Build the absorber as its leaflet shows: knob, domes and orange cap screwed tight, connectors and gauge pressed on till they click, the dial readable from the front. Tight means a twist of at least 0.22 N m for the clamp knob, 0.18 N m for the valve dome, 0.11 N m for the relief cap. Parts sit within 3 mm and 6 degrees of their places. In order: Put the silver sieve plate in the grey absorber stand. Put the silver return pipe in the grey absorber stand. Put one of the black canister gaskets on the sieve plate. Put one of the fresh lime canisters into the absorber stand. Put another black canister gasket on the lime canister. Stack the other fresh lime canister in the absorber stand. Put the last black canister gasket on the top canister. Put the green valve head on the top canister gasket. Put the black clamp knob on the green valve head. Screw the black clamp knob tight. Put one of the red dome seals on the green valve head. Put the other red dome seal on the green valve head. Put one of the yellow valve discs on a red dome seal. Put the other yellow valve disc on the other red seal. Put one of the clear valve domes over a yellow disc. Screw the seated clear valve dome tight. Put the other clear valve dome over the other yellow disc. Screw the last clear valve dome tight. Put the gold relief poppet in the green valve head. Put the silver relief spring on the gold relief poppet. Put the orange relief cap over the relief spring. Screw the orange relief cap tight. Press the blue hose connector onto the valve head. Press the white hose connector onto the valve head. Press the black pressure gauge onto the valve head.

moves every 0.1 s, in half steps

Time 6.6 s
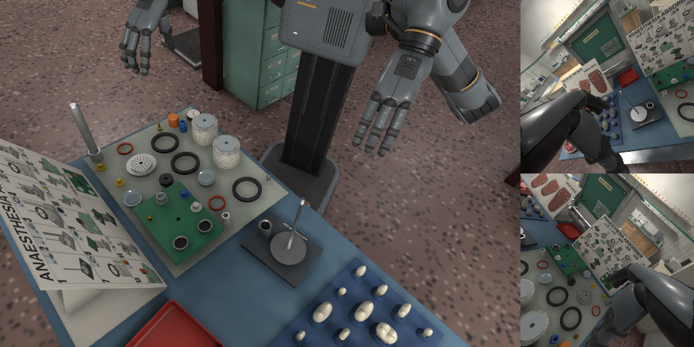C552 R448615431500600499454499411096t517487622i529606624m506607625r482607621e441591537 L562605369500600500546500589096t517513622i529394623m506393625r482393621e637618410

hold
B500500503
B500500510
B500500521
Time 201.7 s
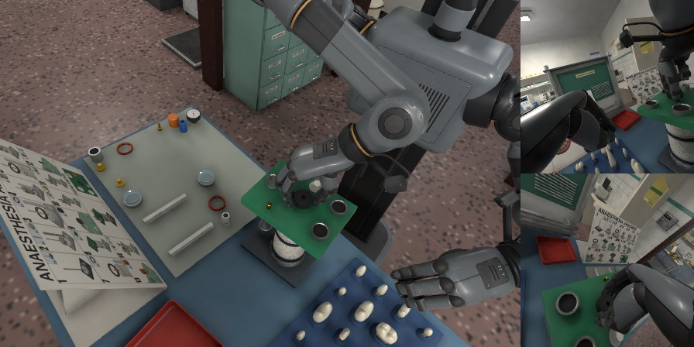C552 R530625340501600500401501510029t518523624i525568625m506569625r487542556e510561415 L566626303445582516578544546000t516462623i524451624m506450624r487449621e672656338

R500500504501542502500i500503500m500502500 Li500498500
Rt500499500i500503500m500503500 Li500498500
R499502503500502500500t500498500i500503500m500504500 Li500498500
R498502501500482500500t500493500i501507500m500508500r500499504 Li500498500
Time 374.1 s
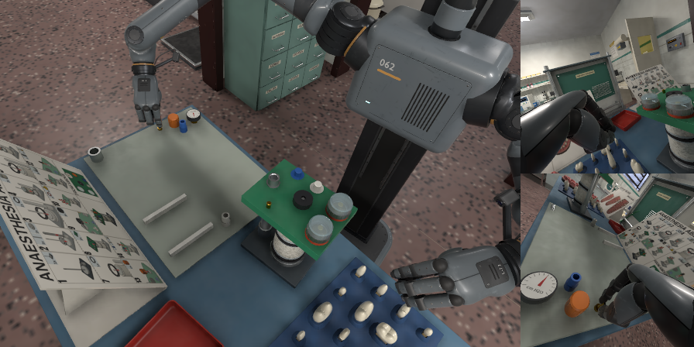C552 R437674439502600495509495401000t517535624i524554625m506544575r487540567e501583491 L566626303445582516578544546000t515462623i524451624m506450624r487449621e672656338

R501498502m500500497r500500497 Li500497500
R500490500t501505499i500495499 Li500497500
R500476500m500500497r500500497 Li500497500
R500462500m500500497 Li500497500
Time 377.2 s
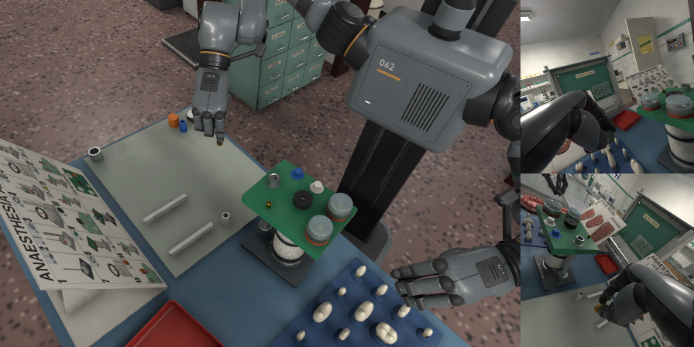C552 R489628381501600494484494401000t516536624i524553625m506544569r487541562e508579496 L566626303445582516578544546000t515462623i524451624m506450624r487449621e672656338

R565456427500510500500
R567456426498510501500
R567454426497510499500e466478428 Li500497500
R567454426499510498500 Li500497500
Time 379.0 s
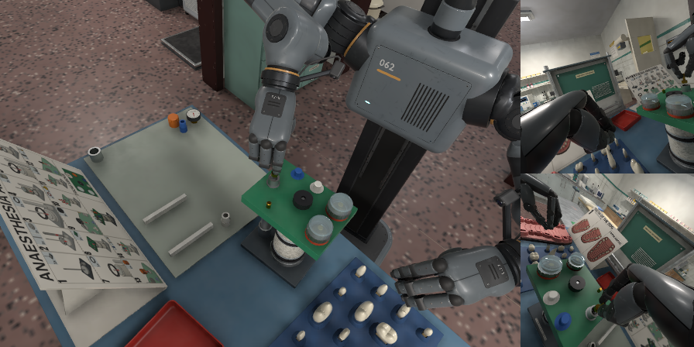C552 R516617352501600493471494404000t518536624i524553625m506544569r487541562e494573466 L566626303445582516578544546000t515462623i524451624m506450624r487449621e672656338

R500506500
R498510501502500499500t500505499
R500512500 Li500497500
R500512500 Li500497500
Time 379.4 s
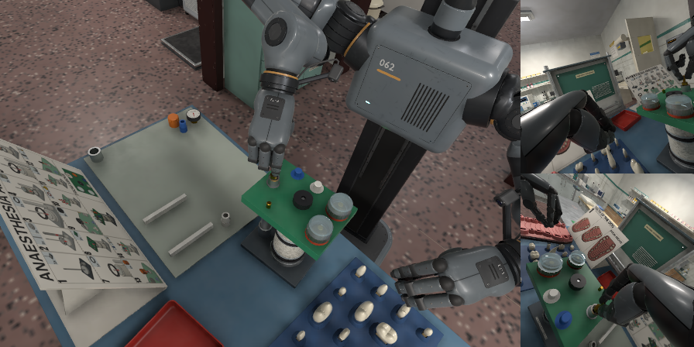C552 R515619352501600494471495404000t517536624i524553625m506544569r487541562e494573466 L566626303445582516578544546000t515462623i524451624m506450624r487449621e672656338

R501510502 Li500497500
R501506502 Li500497500
R500504500 Li500497500
Li500497500
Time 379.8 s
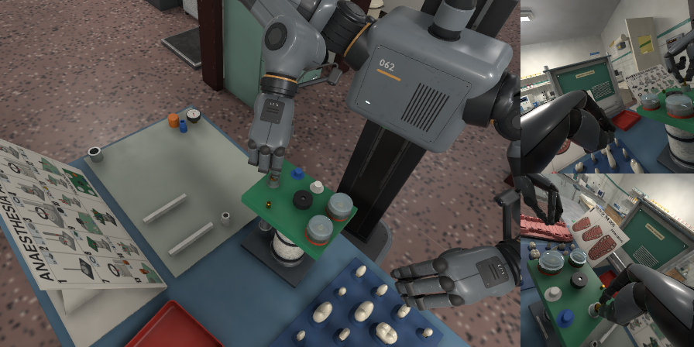C552 R515620352501600494471495404000t517536624i524553625m506544569r487541561e494574466 L566626303445582516578544546000t515462623i524451624m506450624r487449621e672656338

Li500497500
Li500497500
Li500497500
Li500497500
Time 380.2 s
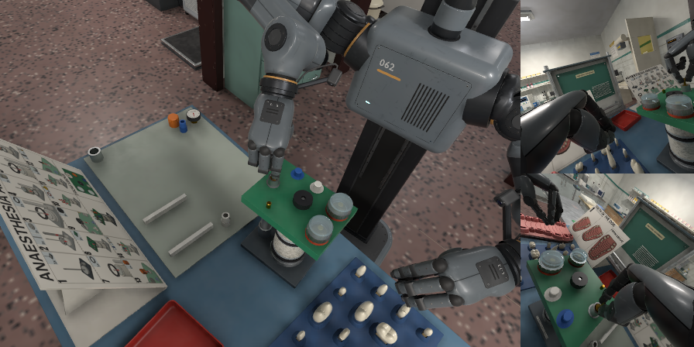C552 R515620352501600494471495404000t517536624i524553625m506544569r487541562e494574466 L566626303445582516578544546000t515462623i524451624m506450624r487449621e672656338

Li500497500
R500504500 Li500497500
R500508500t501503499i500497499 Li500497500
R500510500t500501500i500499500 Li500497500
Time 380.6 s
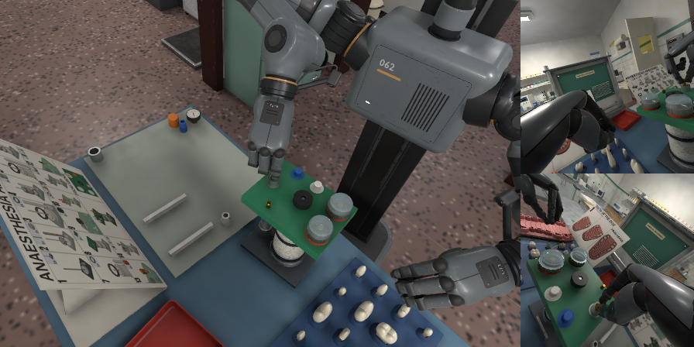C552 R515621352501600494471495404000t517536624i524553625m506544569r487541562e494574466 L566626303445582516578544546000t515462623i524451624m506450624r487449621e672656338

R500508500t500499500i500501500 Li500497500
Rt500498500i500501500 Li500497500
Rt500498500i500502500 Li500498500
Rt500497500i500503500
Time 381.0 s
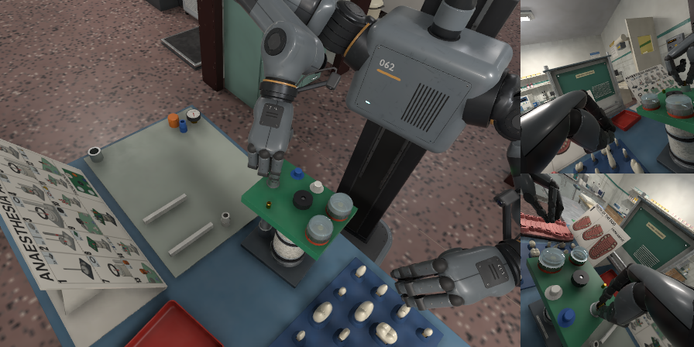C552 R515622352501600494471495404000t516534624i524555626m506544569r487541562e493574466 L566626303445582516578544546000t515462623i524451624m506450624r487449621e672656338

Rt500493500i501509500m500500502r500500502
Rt501495500m500500503r500499503 Li500497500
Rt500497500m500500504r500499504 Li500497500
Rm500500503r500499503 Li500497500
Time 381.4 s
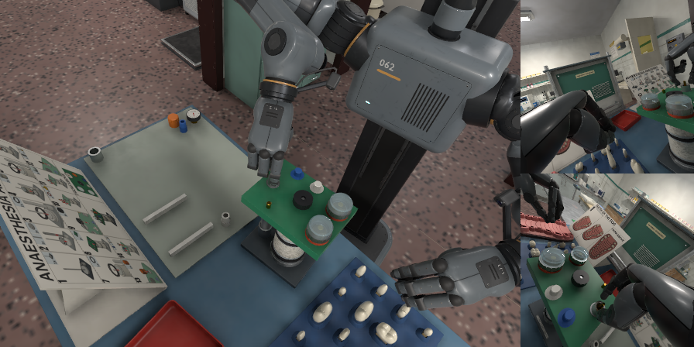C552 R515622352501600494471495404008t517529624i525562625m506544572r487541564e493574466 L566626303445582516578544546000t515462623i524451624m506450624r487449621e672656338

R501496502t500501500m500500502 Li500497500
R501488502m500500502r500500501 Li500497500
R500480500r500500501 Li500497500
R500476500 Li500497500
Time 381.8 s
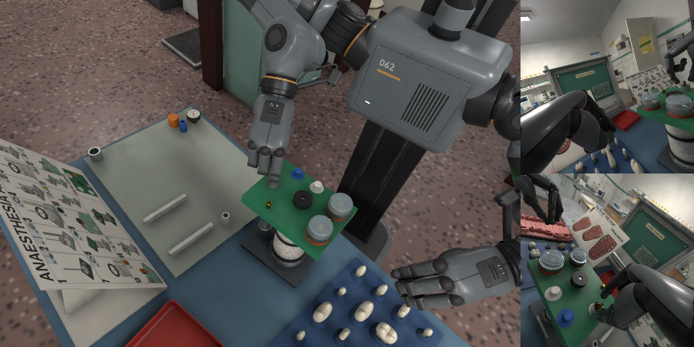C552 R515621352501600494471495404008t517529624i525564626m506543575r487540566e494574466 L566626303445582516578544546000t515462623i524451624m506450624r487449621e672656338

R502478499 Li500497500
Li500497500
Li500497500
Li500497500
Li500497500
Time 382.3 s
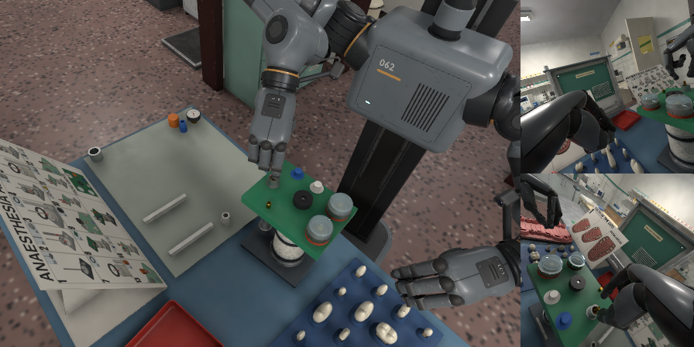C552 R516617352501600494471495404008t517530624i525564626m506543575r487540567e494573466 L566626303445582516578544546000t515462623i524451624m506450624r487449621e672656338

Li500497500
Li500497500
Rt500499500 Li500497500
Rt500492501i501509502m500501508 Li500498500
Rt500478502i502523502m500510529
Rt500469500i503535499m500537545 Li500497500
Rt501468498i503530497m500560540 Li500497500
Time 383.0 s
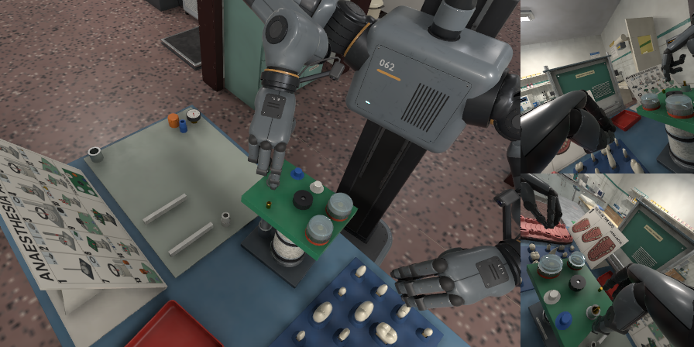C552 R516617352501600494471495404054t517506626i528591627m506562613r487540567e494573466 L566626303445582516578544546000t515462623i524451624m506450624r487449621e672656338

Rt500476496i502520496m500547522 Li500497500
Ri501510498m500529504 Li500497500
Rm500512499 Li500497500
Rm500508499 Li500497500
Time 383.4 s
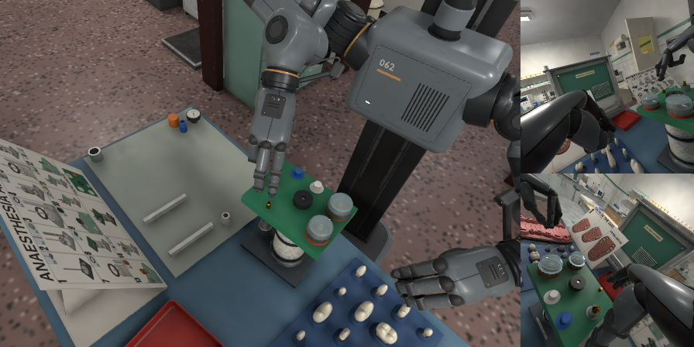C552 R516617352501600494471495404096t517488622i529605624m506604625r487540567e494573466 L566626303445582516578544546000t515462623i524451624m506450624r487449621e672656338

Li500497500
R500494500 Li500497500
R500484500 Li500497500
R499472503500498500500t500510502i500496501m500495500 Li500497500
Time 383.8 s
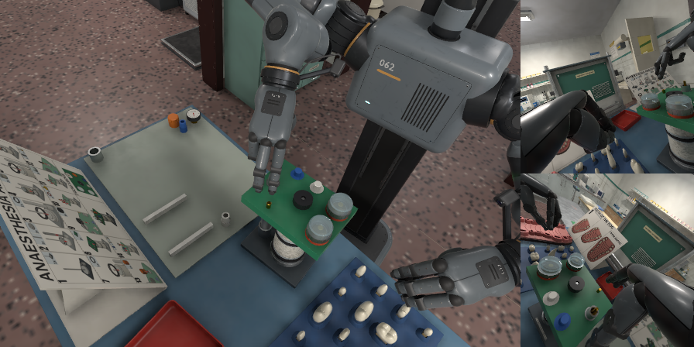C552 R516616352501600494471495404096t517487622i529605624m506607625r487540567e494573466 L566626303445582516578544546000t515462623i524451624m506450624r487449621e672656338

R500462509500492500500t500516502i499490501m500490500 Li500497500
R501466515500484500500t500516501i499489500m500488500 Li500497500
R501488526500474500500t500511500i499491499m500488500 Li500498500
R500508533501466502500t500510500i499493499m500488500
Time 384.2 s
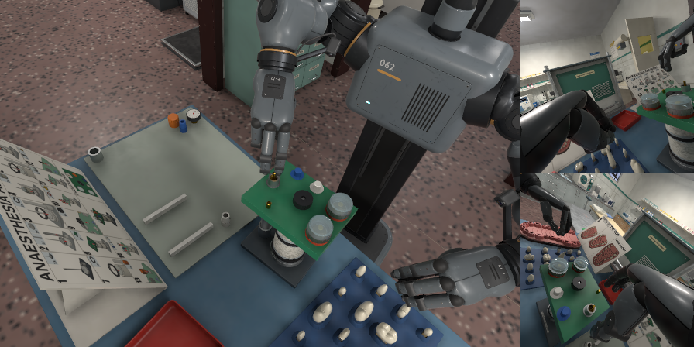C552 R516610355502600494483494402073t517504624i528592625m506595625r487540567e496572470 L566626303445582516578544546000t515462623i524451624m506450624r487449621e672656338

R499516536501464502500t500512500i499489500m500488500
R502516537500464500500t500516500i499488500m500488500 Li500497500
R502518537500466500500t500512500i499488500m500488500 Li500497500
R501518535500464500500t500509500i499488500m500488500 Li500497500
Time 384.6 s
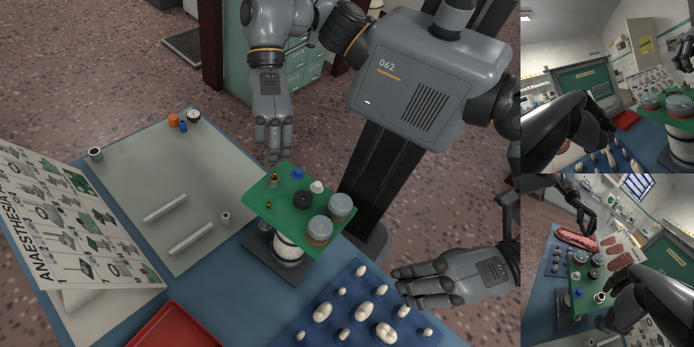C552 R516614364502600495514494401041t517521624i526578625m506578625r487540567e498574479 L566626303445582516578544546000t515462623i524451624m506450624r487449621e672656338

R501516535503464501500t500501500i499493500m500489500 Li500497500
R501516535503464501500t500502500i499495500m500495500 Li500497500
R501516535500464500500t500500499m500499500 Li500497500
R501516535500464500500t500504499i500497499m500499499r500500498 Li500497500
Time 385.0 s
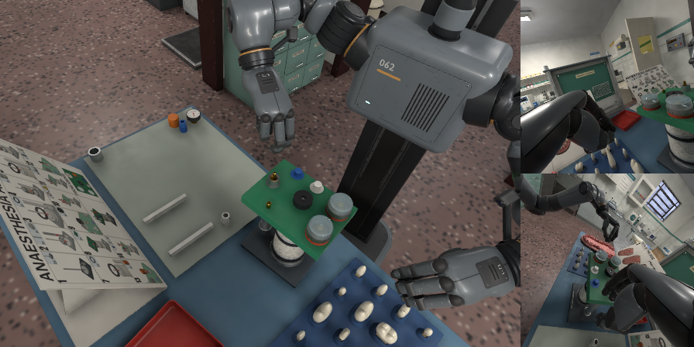C552 R517618372503600496540495408032t517523624i526571625m506571625r487540567e500575484 L566626303445582516578544546000t515462623i524451624m506450624r487449621e672656338

R501516535501464502500t500499500i500499500m500499500r500500501 Li500497500
R501516535501464502500t500503500i500498500m500498500r500500499 Li500497500
R501518535502464499500i500499500r500500498 Li500497500
R501518535502464499500t500501500i500499500r500500501 Li500497500
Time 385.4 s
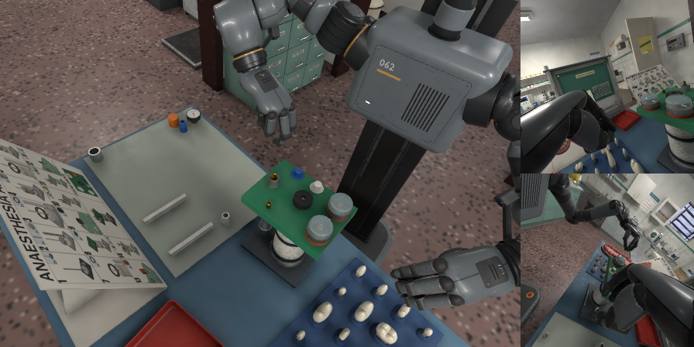C552 R517621379503600496561495421028t517525623i526569625m506569624r487540566e501576486 L566626303445582516578544546000t515462623i524451624m506450624r487449621e672656338

R501520535500464500500r500500501 Li500497500
R500524533501464502500 Li500497500
R502530532501464502500 Li500497500
R503544530500468500500 Li500497500
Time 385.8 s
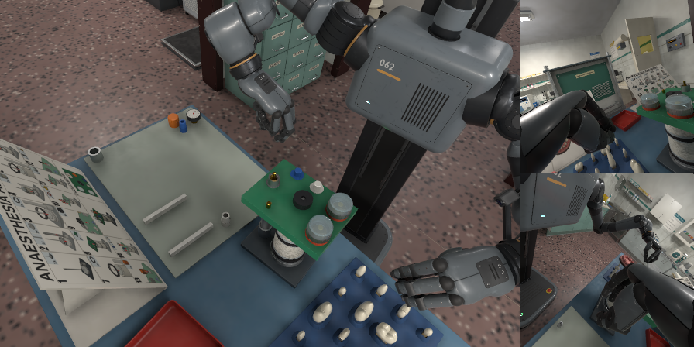C552 R517627386503600497580496440028t517525623i526569625m506569624r487540567e501577487 L566626303445582516578544546000t515462623i524451624m506450624r487449621e672656338

R500568524500476500500 Li500498500
R501590515502484499500
R501600506502492499500e486506480
R501596502 Li500497500
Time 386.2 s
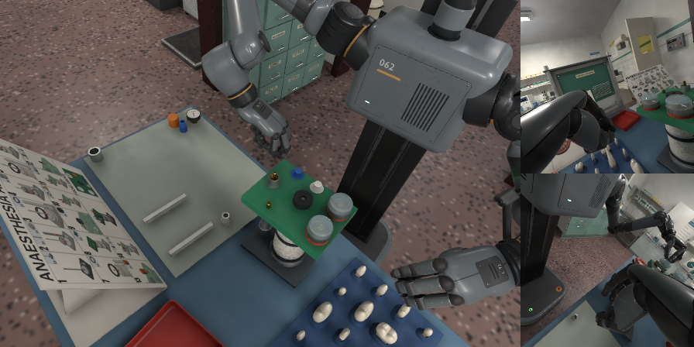C552 R517648390505600498587495451028t517525623i526569625m506569624r487540567e499579485 L566626303445582516578544546000t515462623i524451624m506450624r487449621e672656338

R503590501499500503500 Li500497500
R502576504 Li500497500
R501552502 Li500497500
R500528500 Li500497500
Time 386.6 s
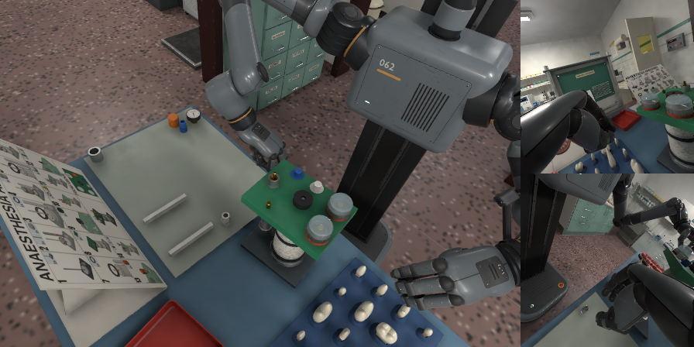C552 R517662390504600498587496451028t517525623i526569625m506569624r487540567e496582481 L566626303445582516578544546000t515462623i524451624m506450624r487449621e672656338

R500510500 Li500497500
R500502500 Li500497500
Li500497500
Li500497500
Li500497500
Li500497500
Li500497500
Li500497500
R501502502 Li500497500
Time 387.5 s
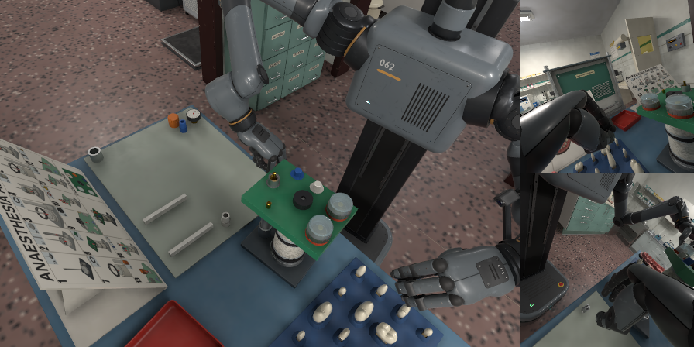C552 R517663390503600498587496451028t517525623i526569625m506569624r487540567e496582481 L566626303445582516578544546000t515462623i524451624m506450624r487449621e672656338

R503508507 Li500497500
R506518513 Li500497500
R509532520 Li500498500
R509540520
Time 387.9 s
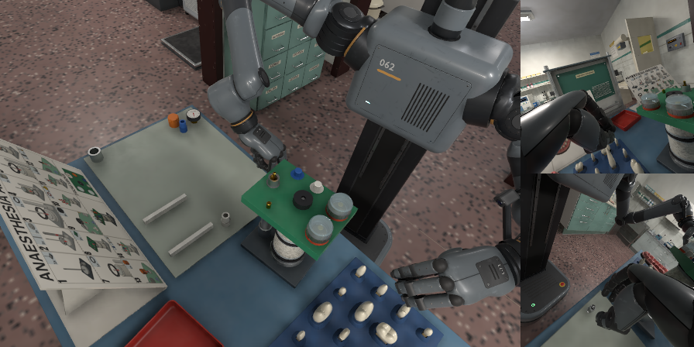C552 R519667393503600498587496451028t517525623i526569625m506569624r487540567e496583482 L566626303445582516578544546000t515462623i524451624m506450624r487449621e672656338

R505540511
R502536504 Li500497500
R500528500 Li500497500
R500518500 Li500497500
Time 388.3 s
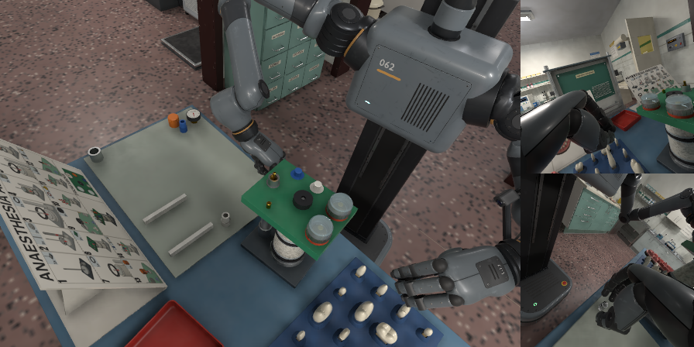C552 R519675394503600498587496451028t517525623i526569625m506569624r487540567e495585481 L566626303445582516578544546000t515462623i524451624m506450624r487449621e672656338

Li500497500
Li500497500
Rt500501500i500498500m500499500 Li500497500
Rt500505500i500495500m500495500 Li500497500
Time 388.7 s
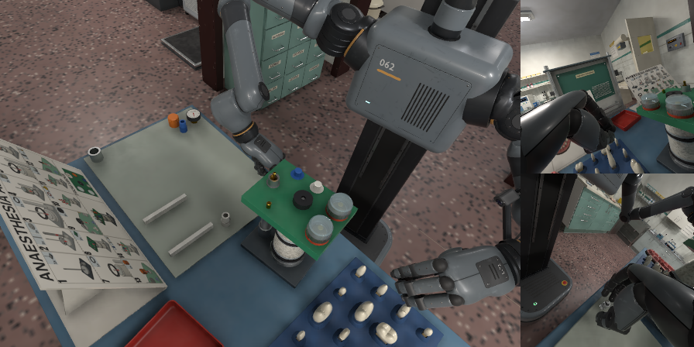C552 R519676394503600498587496451027t517525623i525568625m506569624r487540567e495585480 L566626303445582516578544546000t515462623i524451624m506450624r487449621e672656338

R499500498 Li500497500
Ri500495500m500495500 Li500497500
Rt500504500i500495500m500495500 Li500497500
Rt500504500i500495500m500495500 Li500497500
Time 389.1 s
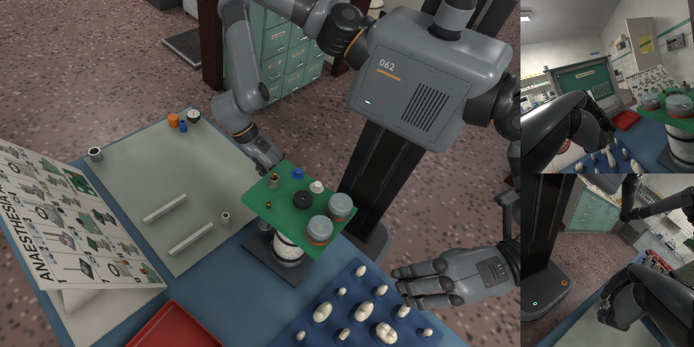C552 R519676394503600498587496451015t517530623i525562625m506562625r487540567e495585480 L566626303445582516578544546000t515462623i524451624m506450624r487449621e672656338

Rt500504500i500495500m500495500 Li500497500
Rt500504500i500495500m500495500 Li500497500
Rt500504500i499495500m500495500 Li500497500
Rt500504500i499494500m500495500 Li500497500
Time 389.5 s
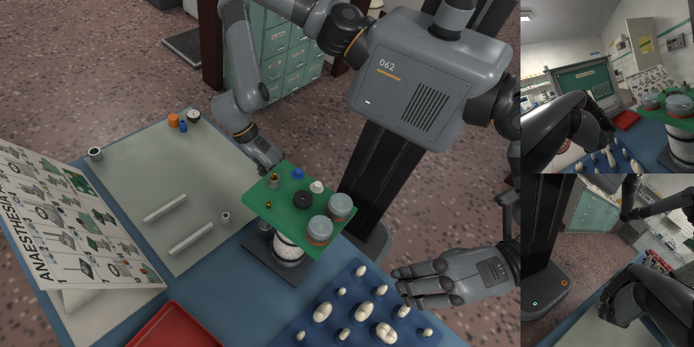C552 R519676394503600498587496451006t517534624i524557625m506557625r487540567e495585480 L566626303445582516578544546000t515462623i524451624m506450624r487449621e672656338

Rt500499500i500499500m500495500 Li500497500
Rt500504499i500498499m500499499 Li500498500
Rt501508497i500497498m500498498r500500497
R500494500t501508498i500498499m500500499
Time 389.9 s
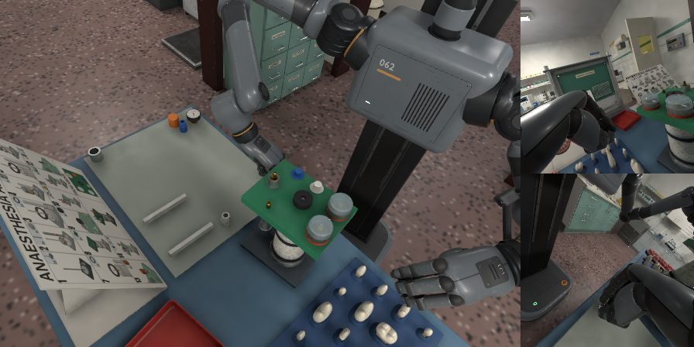C552 R519676394503600498587496451004t517535623i524556625m506556625r487540565e495585480 L566626303445582516578544546000t515462623i524451624m506450624r487449621e672656338

R500484500t501507498i500496499m500497499r500500497 Li500497500
R500470500r500500497 Li500497500
R501460502r500500497 Li500497500
R501462502 Li500497500
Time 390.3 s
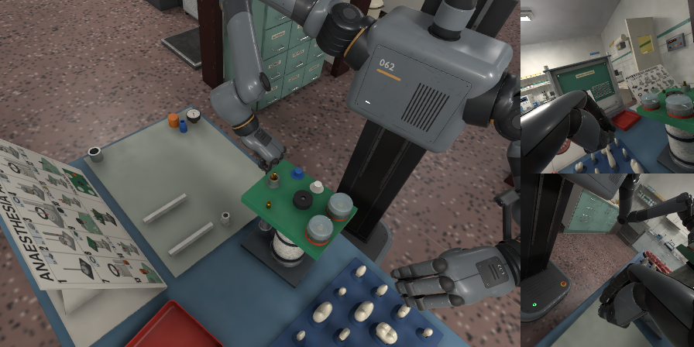C552 R519669394503600498587496451004t517535623i524556625m506556625r487540561e497583483 L566626303445582516578544546000t515462623i524451624m506450624r487449621e672656338

R500472500r500501498 Li500497500
R500484500r500501498 Li500497500
Rm500496498 Li500497500
Rt500507498r500501498 Li500497500
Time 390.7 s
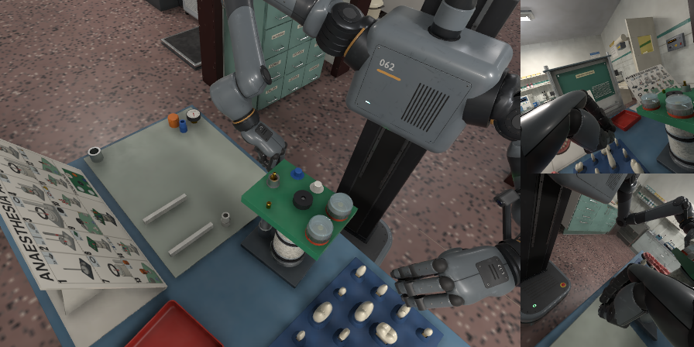C552 R519666394503600498587496451004t517535623i524556625m506555625r487541559e498582484 L566626303445582516578544546000t515462623i524451624m506450624r487449621e672656338

Li500497500
Li500497500
R500490500 Li500497500
R500476500 Li500497500
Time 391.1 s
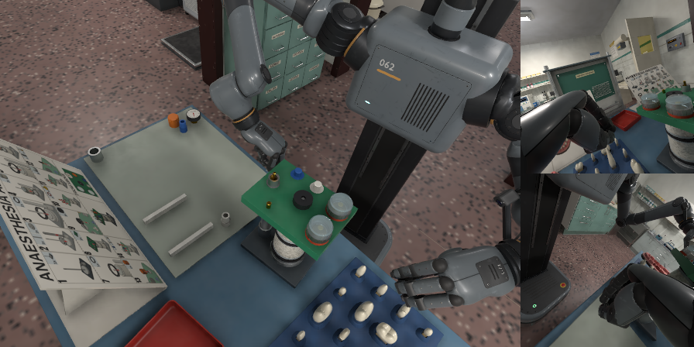C552 R519664394503600498587496451004t516535623i524555625m506555625r487542558e498582484 L566626303445582516578544546000t515462623i524451624m506450624r487449621e672656338

R500452500 Li500497500
R500430500 Li500497500
R500414500 Li500497500
R499404498 Li500498500
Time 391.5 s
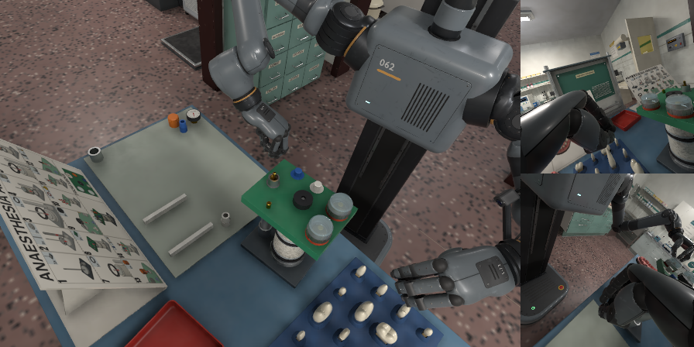C552 R519651394503600498587496451004t516535623i524555625m506555625r487542558e501580488 L566626303445582516578544546000t515462623i524451624m506450624r487449621e672656338

R498402496502502499500
R499408494502506499500 Li500497500
R498430481499516498500 Li500497500
R499458470499528498500 Li500497500
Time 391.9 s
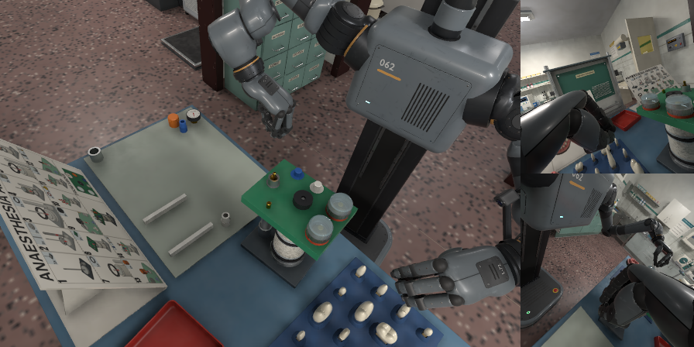C552 R519632392503600497584496446004t516535623i524555625m506555625r487542558e504577491 L566626303445582516578544546000t515462623i524451624m506450624r487449621e672656338

R498474463502534499500 Li500497500
R499480461500536500500t502507498i500495498 Li500497500
R499480461498536501500 Li500497500
R497478461500536500500 Li500497500
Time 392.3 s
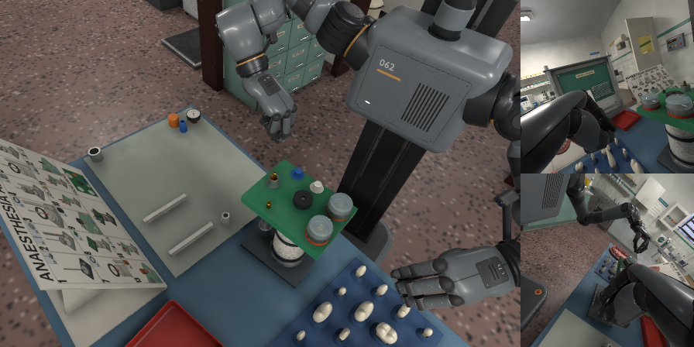C552 R519626383502600497564496423004t517535623i524555625m506555625r487542558e503577489 L566626303445582516578544546000t515462623i524451624m506450624r487449621e672656338

R497480461500536500500 Li500497500
R499480461498536501500 Li500497500
R500478462498536501500 Li500497500
R500478462498536501500 Li500497500
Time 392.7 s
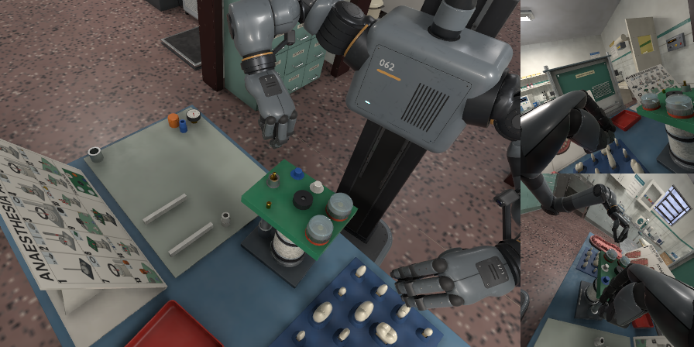C552 R518621374502600497541496409004t517535623i524555625m506555625r487542558e501576486 L566626303445582516578544546000t515462623i524451624m506450624r487449621e672656338

R500480462498536501500e493490481 Li500497500
R498480463498536501500 Li500498500
R499478461497536499500
R499480461499536498500
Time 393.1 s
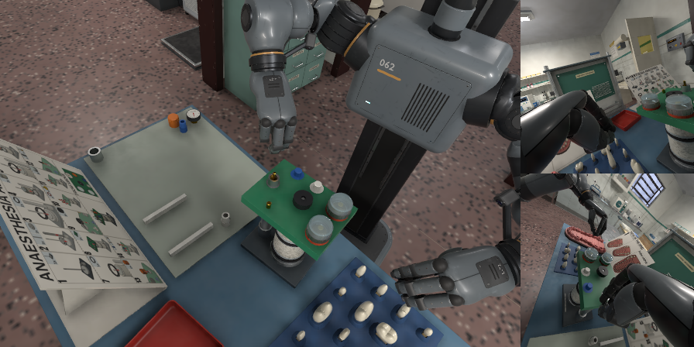C552 R518617366501600496515495401004t517535623i524555625m506555625r487542558e499574481 L566626303445582516578544546000t515462623i524451624m506450624r487449621e672656338

R497478461500536500500 Li500497500
R497478461498536501500 Li500497500
R500478462498538501500 Li500497500
R500480462498536501500 Li500497500
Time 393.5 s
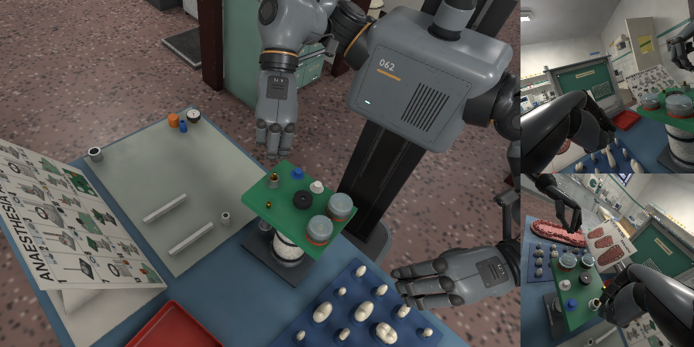C552 R517612357499600495487495401004t517535623i524555625m506555625r487542558e496573473 L566626303445582516578544546000t515462623i524451624m506450624r487449621e672656338

R500492467500532500500 Li500497500
R500506471500526500500 Li500497500
R499518483500516500500 Li500497500
R500526496t500507499i500496499 Li500497500
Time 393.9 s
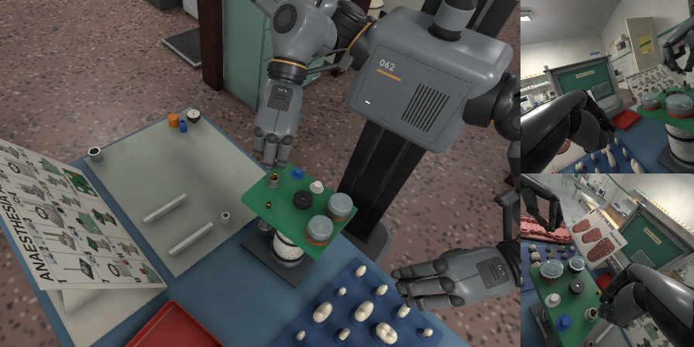C552 R517614352499600496471496404004t517535623i524555625m506555625r487542558e494572464 L566626303445582516578544546000t515462623i524451624m506450624r487449621e672656338

R501518502 Li500497500
R501506502498500501500 Li500497500
Li500497500
Li500497500
Li500497500
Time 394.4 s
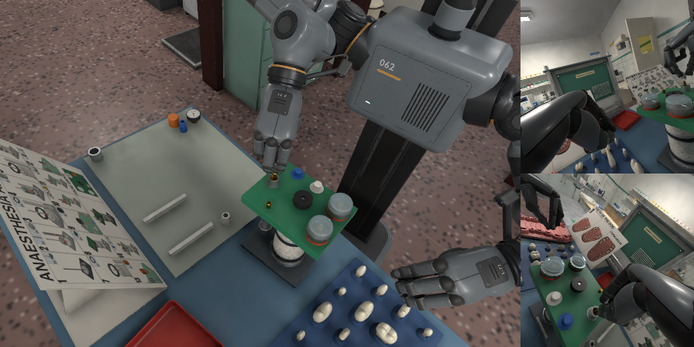C552 R517615352499600495471495404004t517535624i524555625m506555625r487542558e494573464 L566626303445582516578544546000t515462623i524451624m506450624r487449621e672656338

Li500497500
Li500497500
Li500498500
hold
R500504500
R500508500 Li500497500
R500512500499500498500 Li500497500
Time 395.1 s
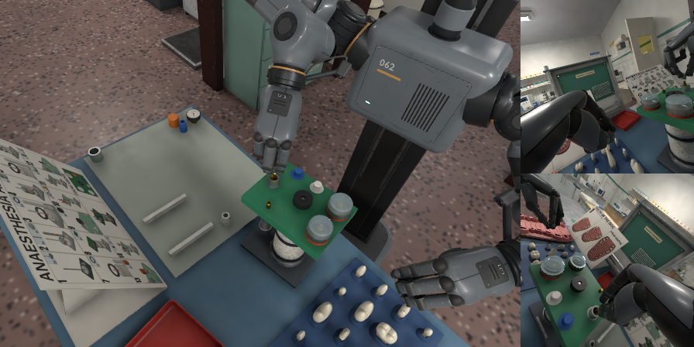C552 R517616352499600495471495404004t517535624i524555625m506555625r487542558e494573464 L566626303445582516578544546000t515462623i524451624m506450624r487449621e672656338

R500512500 Li500497500
R501512502 Li500497500
R501510502 Li500497500
R500506500 Li500497500
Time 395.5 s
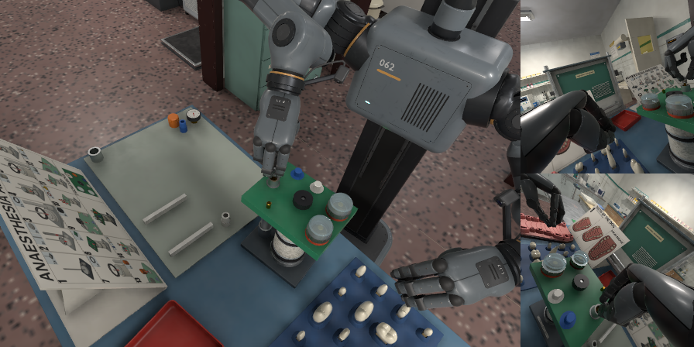C552 R517619352499600495471495404004t517535624i524555625m506555625r487542558e493574465 L566626303445582516578544546000t515462623i524451624m506450624r487449621e672656338

Li500497500
Li500497500
Li500497500
Li500497500
Li500497500
Li500497500
R500504500 Li500497500
R501510502 Li500497500
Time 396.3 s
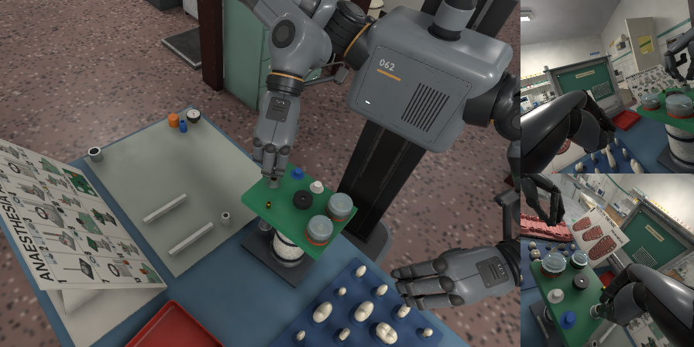C552 R517619352499600495471495404004t517535624i524555625m506555625r487542558e493574465 L566626303445582516578544546000t515462623i524451624m506450624r487449621e672656338

R501512502 Li500497500
R500510500t501508497m500498499 Li500497500
R500506500 Li500498500
hold
